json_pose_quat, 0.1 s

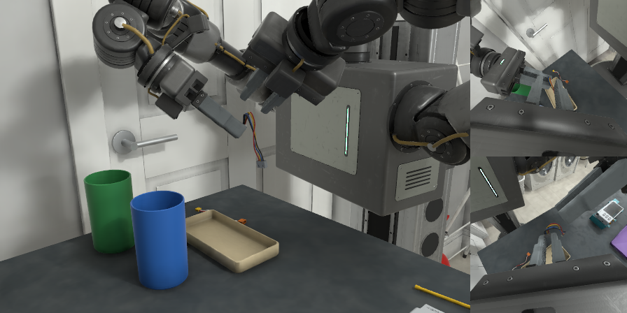R 419 145 1070, -65 41 -64, 33 91 25, 12. L 400 181 1118, 2 -82 -58, -73 38 -57, 24. Camera 714 687 1214, -46 -84 -29, -87 48 -3
{"right": {"position": [0.419, 0.145, 1.070], "rotation": [0.381, -0.106, -0.900, -0.184], "gripper": 0.012}, "left": {"position": [0.400, 0.181, 1.118], "rotation": [0.174, 0.359, -0.812, 0.425], "gripper": 0.024}}

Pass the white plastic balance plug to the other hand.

{"right": {"position": [0.427, 0.143, 1.073], "rotation": [0.402, -0.177, -0.884, -0.160], "gripper": 0.009}, "left": {"position": [0.404, 0.166, 1.105], "rotation": [0.174, 0.360, -0.812, 0.425]}}
